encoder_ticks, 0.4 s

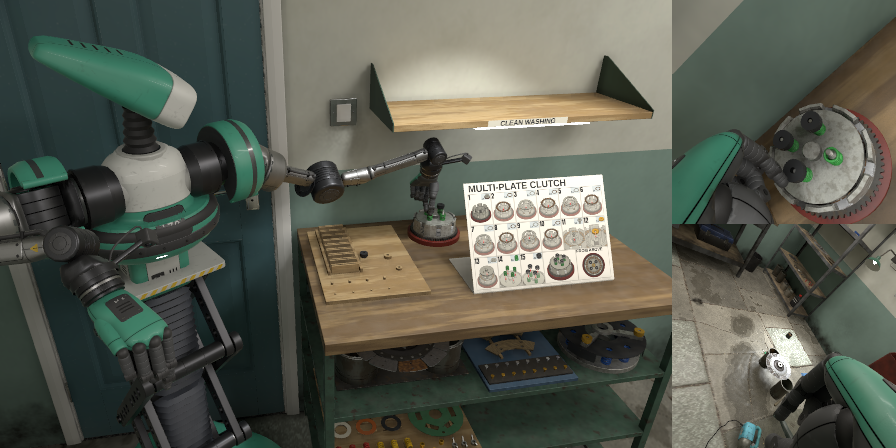R joints 112 71 -98 124 69 -63 48, 485 -203 278, 13 2 -99, 97 21 13, 5, tips 15 32 125, 16 61 126, 7 43 74, -10 40 66, -21 39 59. L joints 1 60 53 56 9 -103 80, 154 814 116, 16 -13 -98, 79 -57 20, 25, tips 14 -18 124, 14 -72 125, 7 -44 74, -10 -40 66, -22 -39 60. Torso joints 314. Base. Camera 1076 -389 801, -67 59 -44, 66 75 0
3326,2856,938,3464,2834,1335,2590,5,15,32,125,16,61,126,7,43,74,-10,40,66,-21,39,59,2060,2731,2651,2688,2153,872,2954,25,14,-18,124,14,-72,125,7,-44,74,-10,-40,66,-22,-39,60,314,0,0,2048

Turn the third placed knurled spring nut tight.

3326,2854,938,3462,2834,1335,2589,5,15,33,125,16,61,126,6,43,74,-10,40,66,-21,39,59,2121,2781,2585,2578,2166,925,2947,27,15,-18,124,15,-77,125,7,-44,73,-10,-40,65,-22,-39,60,314,0,0,2048
